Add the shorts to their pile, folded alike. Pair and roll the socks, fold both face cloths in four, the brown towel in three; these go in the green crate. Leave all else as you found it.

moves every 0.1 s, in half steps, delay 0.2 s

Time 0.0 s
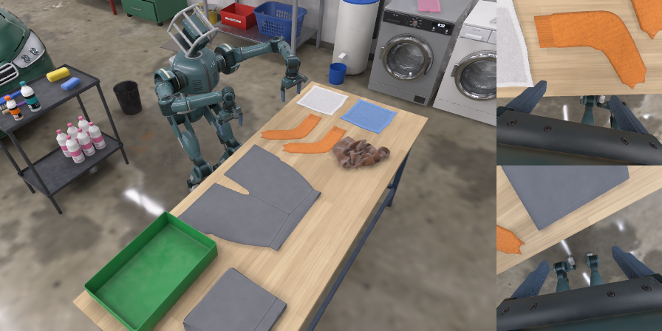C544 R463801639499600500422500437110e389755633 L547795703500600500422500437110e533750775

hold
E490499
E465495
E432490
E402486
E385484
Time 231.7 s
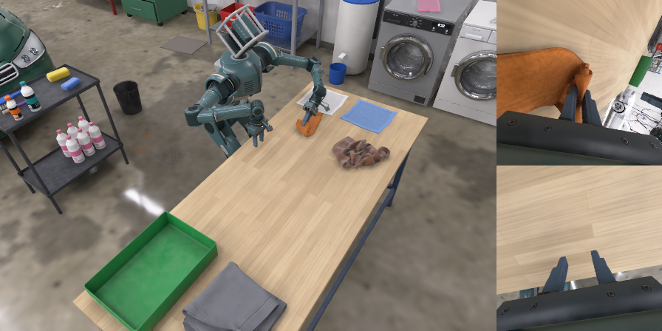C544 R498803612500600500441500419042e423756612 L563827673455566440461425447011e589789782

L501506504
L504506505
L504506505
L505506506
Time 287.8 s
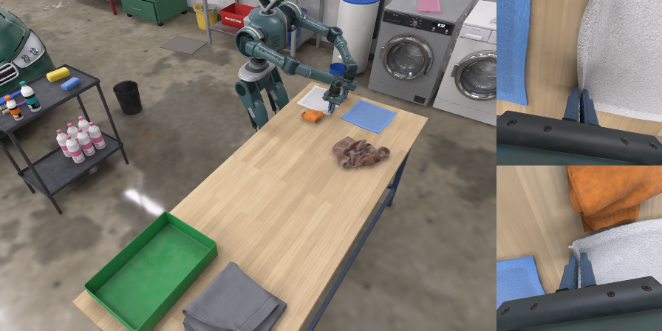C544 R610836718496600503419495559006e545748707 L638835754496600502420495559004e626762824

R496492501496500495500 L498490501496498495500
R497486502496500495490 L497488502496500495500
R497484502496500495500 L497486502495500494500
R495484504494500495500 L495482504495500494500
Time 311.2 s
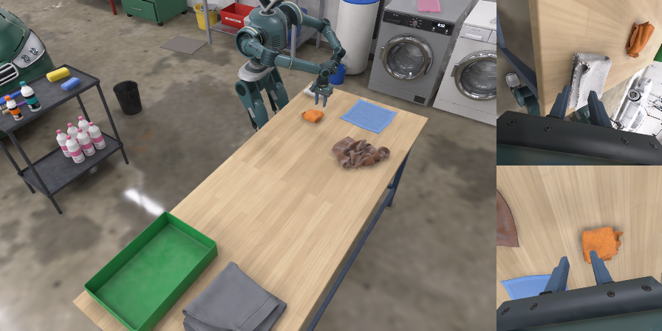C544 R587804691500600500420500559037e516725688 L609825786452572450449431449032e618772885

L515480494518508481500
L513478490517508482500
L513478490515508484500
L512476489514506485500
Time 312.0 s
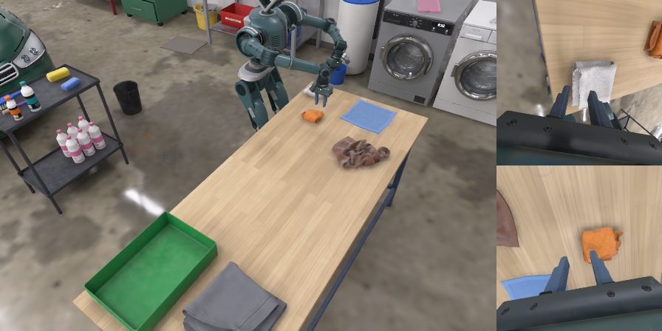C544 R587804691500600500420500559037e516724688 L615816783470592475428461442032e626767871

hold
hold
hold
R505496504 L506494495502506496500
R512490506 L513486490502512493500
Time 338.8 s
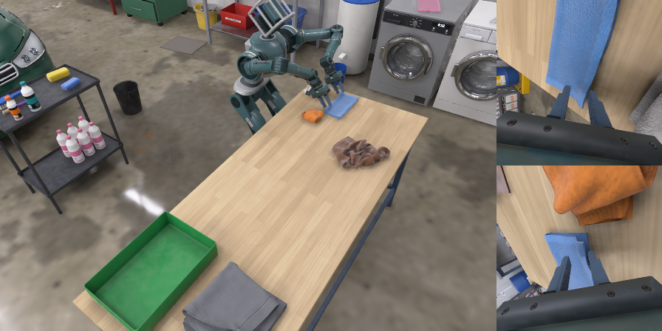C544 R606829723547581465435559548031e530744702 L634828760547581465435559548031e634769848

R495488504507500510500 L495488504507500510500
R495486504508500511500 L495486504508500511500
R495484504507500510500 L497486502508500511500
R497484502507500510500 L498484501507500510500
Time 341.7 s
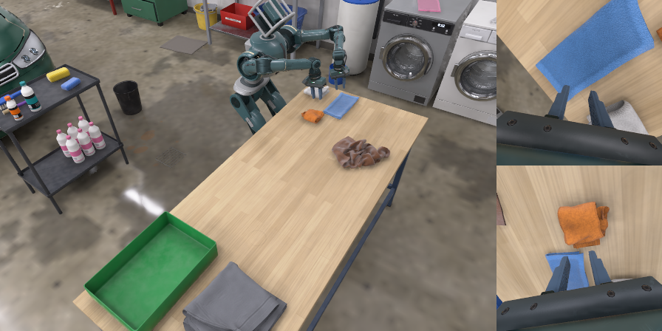C544 R586807713514598489421518558034e509739694 L629814749516598493402515490034e630761829

R462490473505500506500 L485504456499466508500
R462490473505500506500 L482504456500468507500
R462492473505500506500 L482506456500468507500
R462492473504500505500 L482508453500468507500
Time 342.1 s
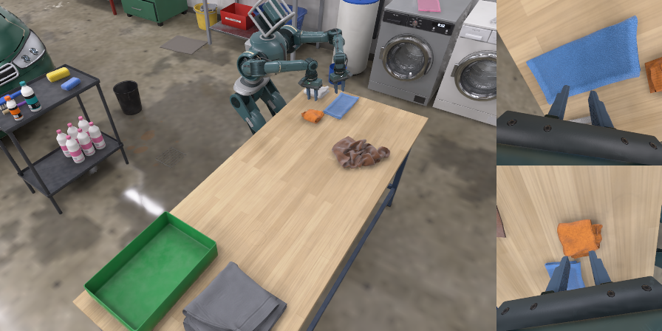C544 R578805707510599493420512559034e501741691 L626815740511599496407509464034e626762818

R464494472502500506500e466502495 L484508452500468507500
R464496472502500506500e469502496 L482508453500470507500
R464496475504500505500e469506496 L482510456499472506500
R465496476504500505500 L483510458501474504500
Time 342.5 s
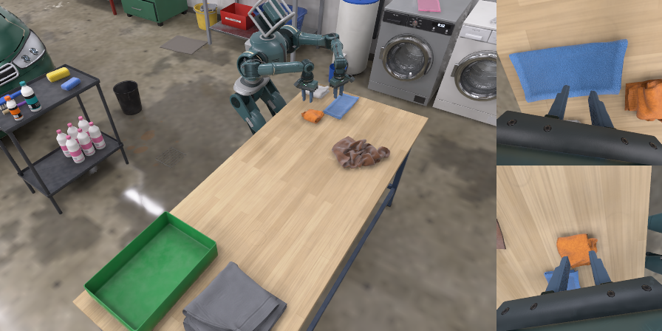C544 R570803701506600495419507559034e493742689 L622816730506600499418505442034e620764807

R466496475504500505500 L485510456501476504500
R469498476504500505500 L484510459501478504500
R472500479504500505500 L485510464501480504500
R476500481 L488508467498482504500
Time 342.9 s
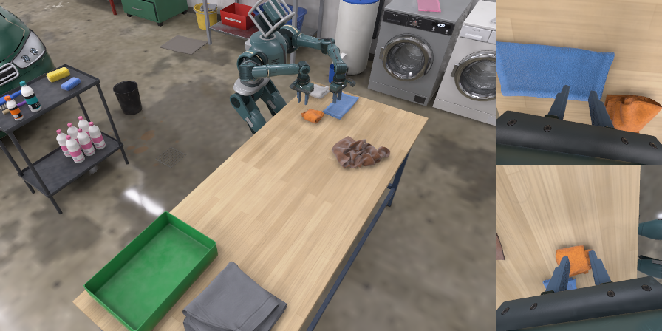C544 R562802695502600498419503559034e486744688 L618819720503600500431502428034e612766796

R478500484501500502500 L490508470500484503500
R487500492500500503500 L493506480
R495500496 L497502492500498500500
hold
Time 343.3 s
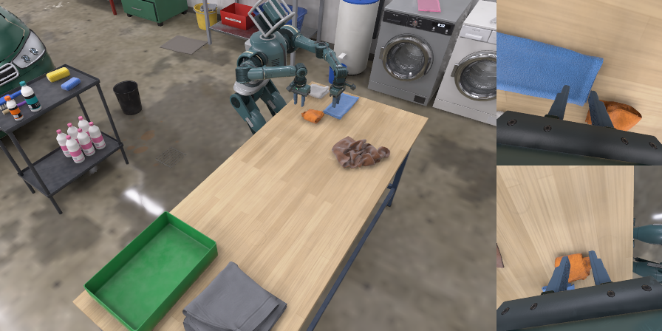C544 R557802692501600500419501559034e482747687 L616820714500600501441500419034e602769788

hold
L496510495500502497503
L492522493501502494500
L490530493503502490500
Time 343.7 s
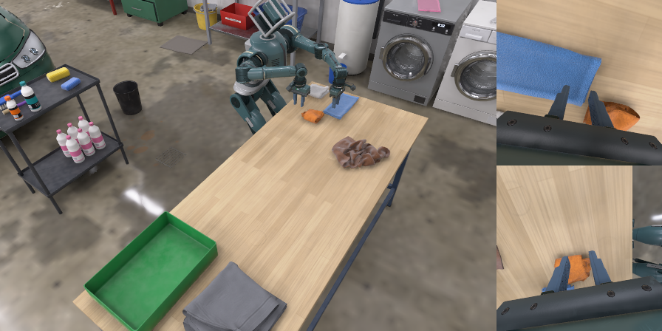C544 R557802691500600499419500559034e481747687 L616820713500600501441501419035e600769786

L490532490503504490500
L491534492503504490500
L496532495503502490500
L498528497501502494500
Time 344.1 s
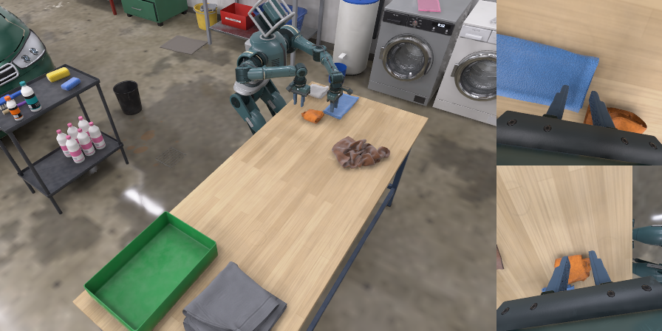C544 R557802691500600499419500559034e481747687 L614827711506600502439506421037e597772784

L499524498
L499518498499500498500
L500512500
L500508500499500498500
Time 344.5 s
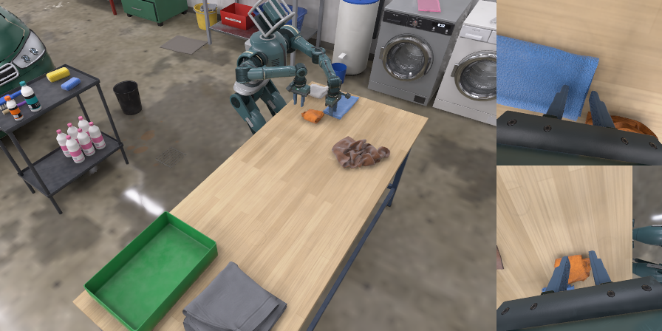C544 R557802691500600499419500559034e481747687 L613833711510599503439509422037e596776783

hold
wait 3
L500504500
hold
L500504500
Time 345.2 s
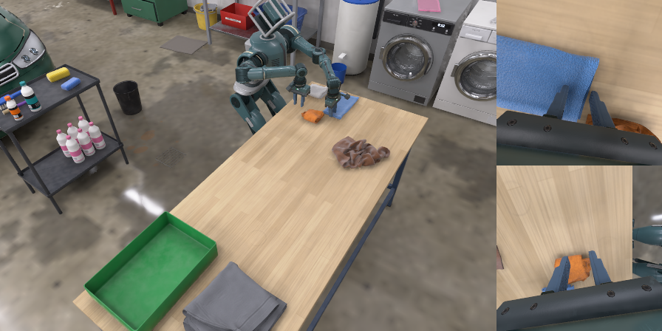C544 R557802691500600499419500559034e481747687 L613834711511599502439509422037e597776784

L500504500
hold
hold
L500506500
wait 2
L500506500500500500495
L501504502
L501504502498500501492
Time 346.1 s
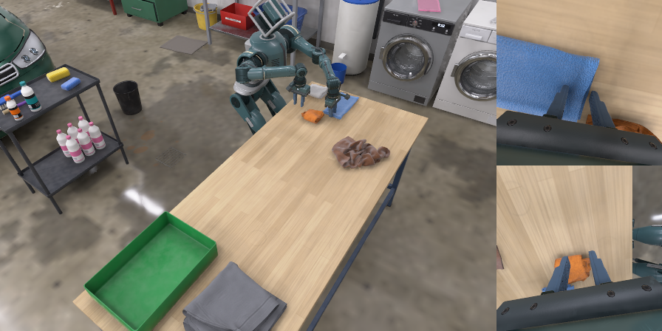C544 R557802692500600499419500559034e481747687 L613834711511599502439509422037e597776784

L502506503
L502506503498500501495
L502504503
L501504502501500502495
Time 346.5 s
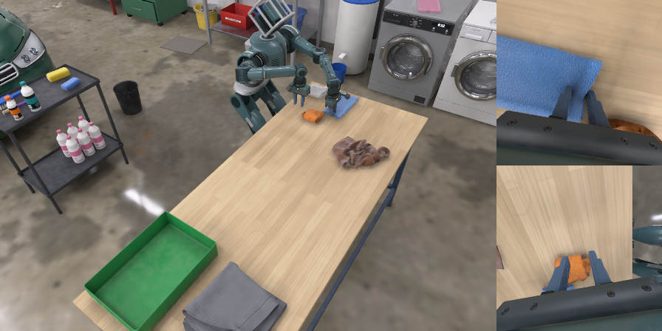C544 R557802692500600499419500559034e481747687 L614834711512599502439509421027e598776785

L502506503
L502506503498500501494
L504506505
L502506503500502500494
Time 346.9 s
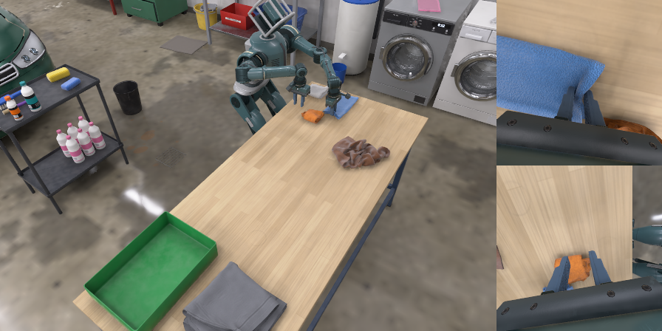C544 R557802692500600499419500559034e481747687 L614834712511599503439509421018e599776785

hold
L500504500
hold
L500506500
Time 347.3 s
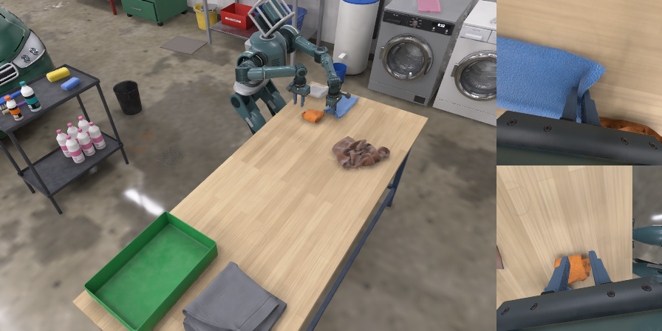C544 R557802692500600499419500559034e481747687 L615834713512599502438509422008e600776786

hold
hold
hold
L500504500
hold
L500506500
hold
hold
hold
L500504500
hold
L500506500
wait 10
L500504500
hold
L500506500
hold
hold
hold
hold
hold
hold
L500504500
hold
L500506500
hold
hold
hold
hold
hold
hold
L500504500
hold
L500506500
hold
hold
hold
hold
hold
hold
hold
L500504500
L500500500498500504500
L501496502496500505500
L501490502494500505500
L501486502494500505500
L502484503494500505500
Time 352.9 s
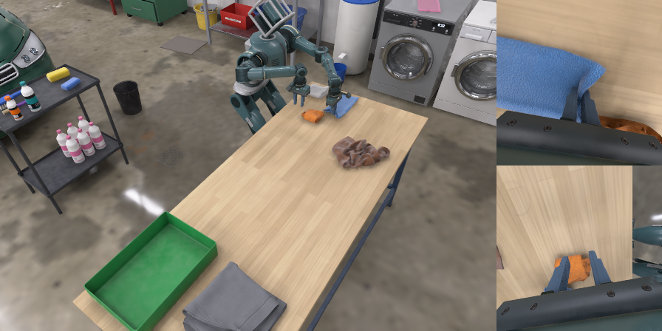C544 R557802691500600499419500559034e481747687 L615833713509600501438506422008e603775788

L502482503494500505500
L505478504492500509500
L508476507487500512500
L510472513485500514500
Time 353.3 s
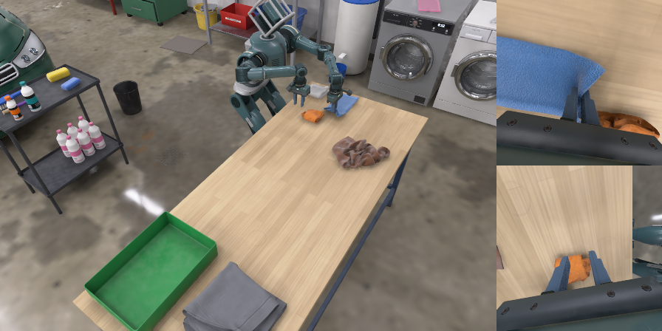C544 R557802691500600499419500559034e481747687 L615830714506600496438501421007e606774790

L510468517484500515500
L513468518482500516500
L516470521482500516500
L518472524480500517500
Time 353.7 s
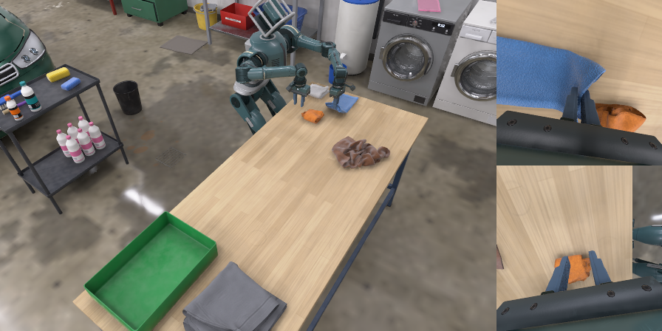C544 R557802691500600499419500559034e481747687 L617824716497599486439487422007e615773799

L519476526480498517500
L522478529482498519500e535510559
L523480530482500519500e532510559
L527482532480500517500
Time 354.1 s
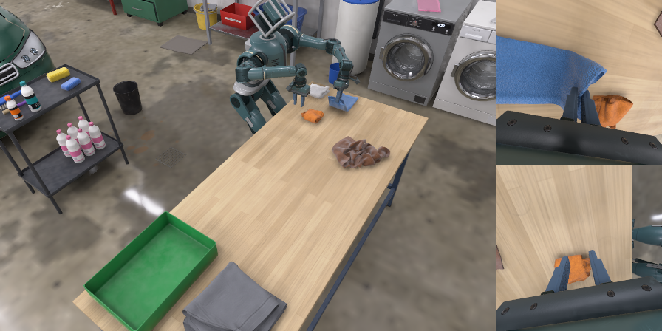C544 R557802691500600499419500559034e481747687 L621819721485595472442468425007e624775811

L528484534480500517500
L525490534483500518500
R500500500 L525496534485500516500
L525502534485500514500
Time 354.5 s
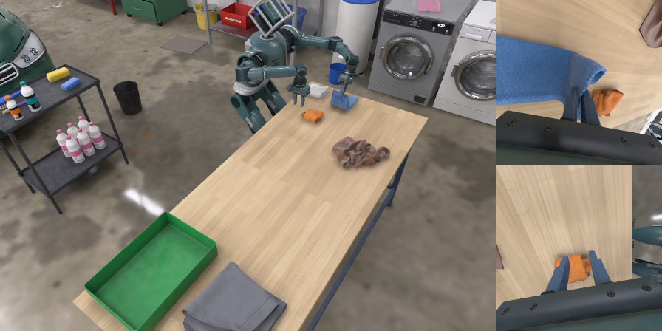C544 R557802691500600499419500559034e481747687 L627814729472586457448449432007e631779827

L524506532487500512500
L523510530488500511500
L523514530489500508500
L522514529489500508500
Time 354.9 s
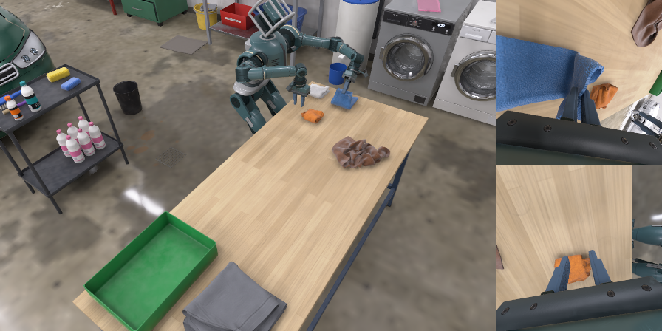C544 R557802692500600499419500559034e481747687 L631815735464579450453438437007e632784834

L519514526492500509500
L517516522493500508500
L514516519494500505500
L508508511495500504500
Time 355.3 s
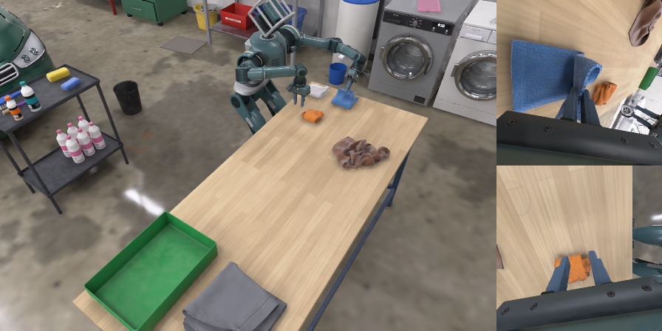C544 R557802692500600499419500559034e481747687 L636818741459572444458431442007e633789842

hold
hold
hold
L500500500
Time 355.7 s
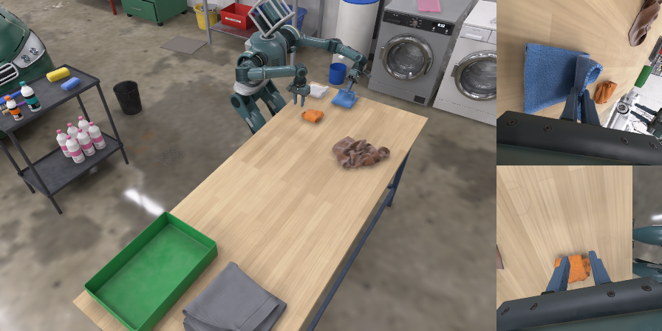C544 R557802691500600499419500559034e481747687 L638820744457569442460428444007e633791845

L504502505
L507506510498500501500
L510510513495500504500e501502514
L511512514495500504500
L513514518495500504500
